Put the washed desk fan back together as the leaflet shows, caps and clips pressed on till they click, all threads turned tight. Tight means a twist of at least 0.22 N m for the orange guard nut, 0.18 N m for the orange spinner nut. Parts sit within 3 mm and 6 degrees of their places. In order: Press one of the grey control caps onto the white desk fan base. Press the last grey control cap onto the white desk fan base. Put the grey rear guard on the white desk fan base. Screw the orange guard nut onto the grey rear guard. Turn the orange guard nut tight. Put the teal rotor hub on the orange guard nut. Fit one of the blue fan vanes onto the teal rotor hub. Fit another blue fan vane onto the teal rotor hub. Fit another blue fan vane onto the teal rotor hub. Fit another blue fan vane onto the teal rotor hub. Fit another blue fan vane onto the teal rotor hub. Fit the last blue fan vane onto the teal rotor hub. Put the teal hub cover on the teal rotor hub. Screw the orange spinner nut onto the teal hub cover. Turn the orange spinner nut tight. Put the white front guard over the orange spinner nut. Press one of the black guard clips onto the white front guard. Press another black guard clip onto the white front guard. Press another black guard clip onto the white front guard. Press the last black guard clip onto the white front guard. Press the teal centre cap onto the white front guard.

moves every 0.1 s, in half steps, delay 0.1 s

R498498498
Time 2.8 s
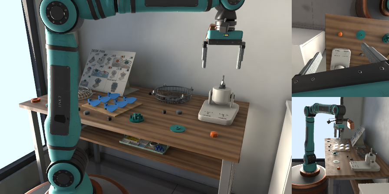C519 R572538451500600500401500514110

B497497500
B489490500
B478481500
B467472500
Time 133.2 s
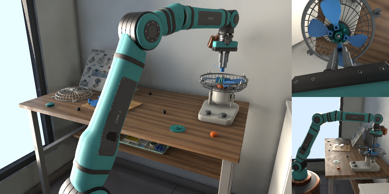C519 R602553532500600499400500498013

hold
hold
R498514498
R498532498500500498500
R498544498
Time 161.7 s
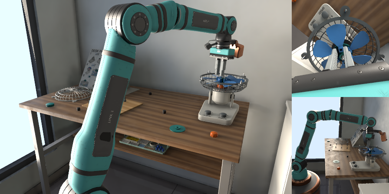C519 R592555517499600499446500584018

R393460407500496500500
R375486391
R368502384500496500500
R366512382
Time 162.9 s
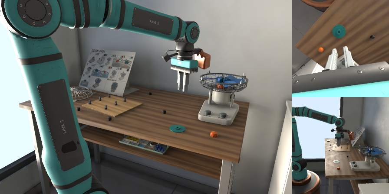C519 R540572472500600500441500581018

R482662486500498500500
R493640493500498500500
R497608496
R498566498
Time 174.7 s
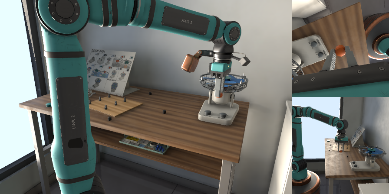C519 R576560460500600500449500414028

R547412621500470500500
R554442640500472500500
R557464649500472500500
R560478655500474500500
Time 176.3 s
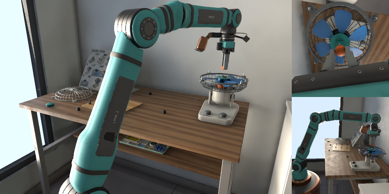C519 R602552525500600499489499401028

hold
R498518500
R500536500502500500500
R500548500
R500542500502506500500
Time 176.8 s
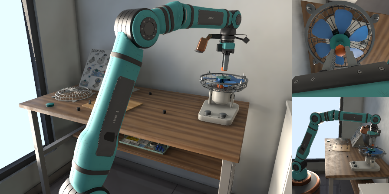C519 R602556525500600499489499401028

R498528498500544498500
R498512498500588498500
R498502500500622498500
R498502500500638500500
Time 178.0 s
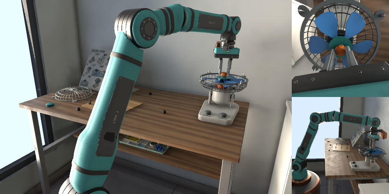C519 R602560525499600500412500547028

R500500498500648498500
R498500498500648498500
R498500498500648498500
R498500498498646498500
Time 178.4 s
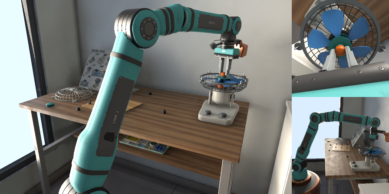C519 R602560525499600500463500593028

R498500498498646500500
R498498498498648500500
R498498498498648500500
R498498498498648500500
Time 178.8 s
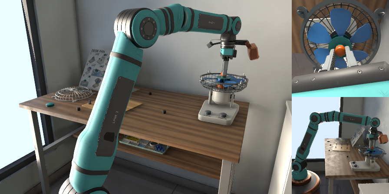C519 R602560525500600501541500591028

R498498498498648500500
R498498498498646500500
R496498497498646500500
R496498497500646500500
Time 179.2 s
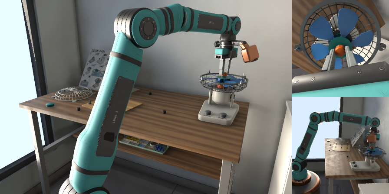C519 R602560525500600500594500534028

R496498497500646500500
R496498497500646500500
R496498497500620502500
R496498497500576502500
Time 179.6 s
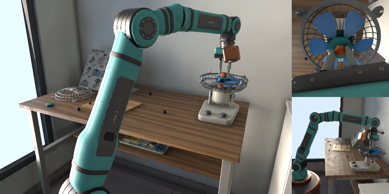C519 R603560525501600500590499456028

hold
R496498497500512500500
hold
hold
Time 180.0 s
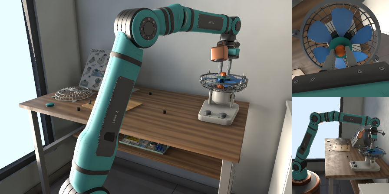C519 R603560525500600500577500436028

R496498497500500500510
hold
hold
R498496500500472500500
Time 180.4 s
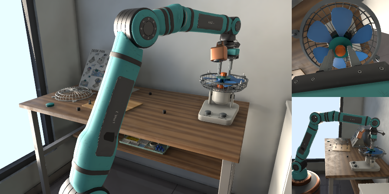C519 R602560525500600500577500436038

R498496500500428500500
R498498500500388500500
R498498498500364500500
R498498498500356500500
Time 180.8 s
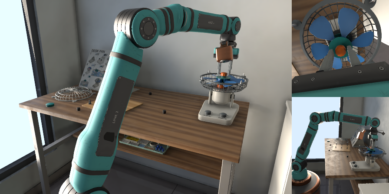C519 R602560525500600500595500470038

R498496498500354500500
R498496498500354500500
R498496498500354500500
R498496498500352500500
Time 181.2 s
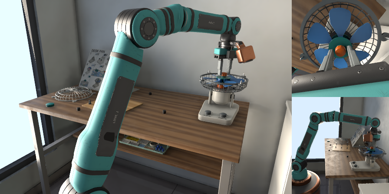C519 R602560525499600500588501547038

R496496497502352498500
R496496499502352498500
R496496497502354500500
R498498498500354500500
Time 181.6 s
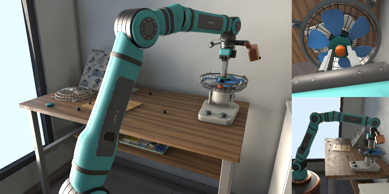C519 R602560525500600500527500596038

R498498498500354500500
R498498498500352500500
R498496500502352500500
R498496500502352500500
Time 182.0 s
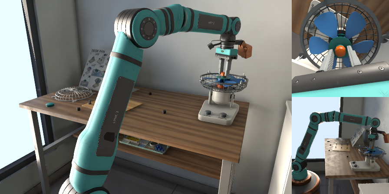C519 R602560525500600499450501586038

R498496498502354500500
R498496498500354500500
R498496498500354500500
R498496498500352500500
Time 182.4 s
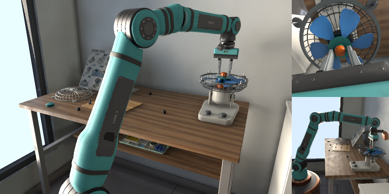C519 R602560525500600500403500524038

R498498498500352500500
R498496498500352502500
R498496500500354502500
R498496500500354502500
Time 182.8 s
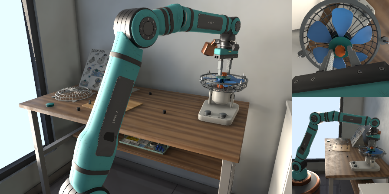C519 R602560525500600500416500446038

R498498500500354500500
R496498497500354500500
R498498498500370500500
R498496498500410500500
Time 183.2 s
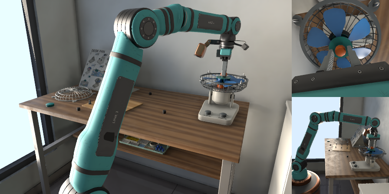C519 R602560525500600500480500402038

hold
hold
hold
hold
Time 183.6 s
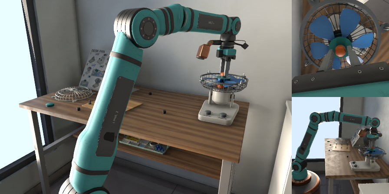C519 R602560525500600500509500400038

hold
R496498497500500500462
hold
hold
hold
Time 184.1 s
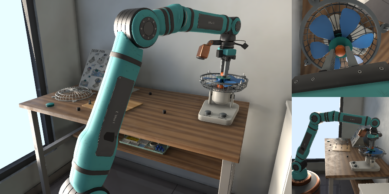C519 R602560525500600500510500400028

R498496498500516500500
R498496498500558500500
R498496498500600500500
R498496498500630500500
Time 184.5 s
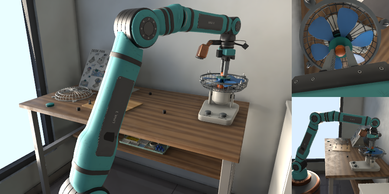C519 R602560525500600500486500401028

R498496498500642500500
R498496498500646500500
R498496498500646500500
R496496497500646500500
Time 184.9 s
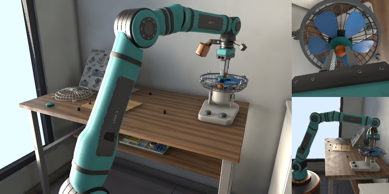C519 R602560525500600500420500440028

R496496497500646500500
R496496497500648500500
R496496497500648500500
R496496497500648498500
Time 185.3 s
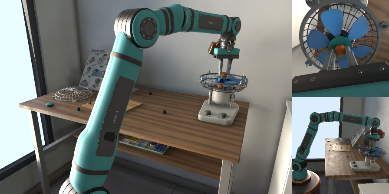C519 R603560525500600500401500516028

R496496497500646498500
R496496497500646500500
R496496497500646500500
R496498497498648500500
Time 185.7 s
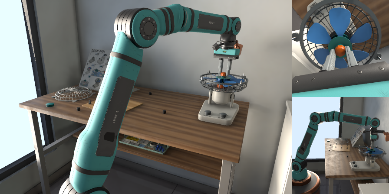C519 R603560525500600500443500582028

R496498497498648500500
R496498497500648500500
R496498497500648500500
R496498497498646500500
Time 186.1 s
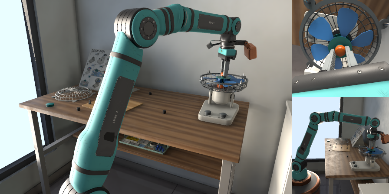C519 R603561525500600501520499598028

R496498497498646500500
R496498499500646500500
R496498499500648500500
R496498499500648502500
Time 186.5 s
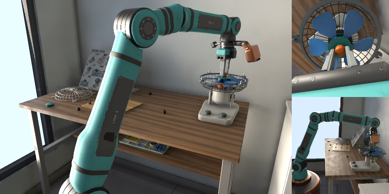C519 R603561525501600500589499545028

R496498499500648502500
R496498499500646502500
R496498499500646500500
R496498499500640500500
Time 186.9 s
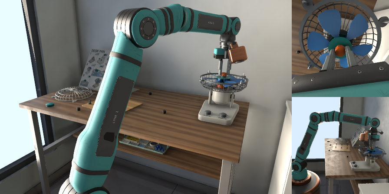C519 R602561524500600500597499477028

R496498499500602500500
R498498500500560500500
hold
hold
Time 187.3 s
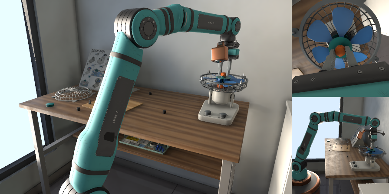C519 R602561525500600500578500437028

hold
hold
R498496500500498500510
R498496500500498500509
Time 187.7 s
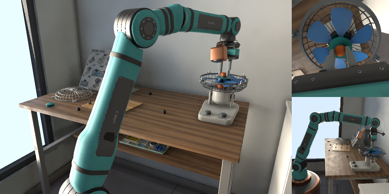C519 R602561525500600500577500436034

hold
hold
R496496497502492500500
R496498497500456500500
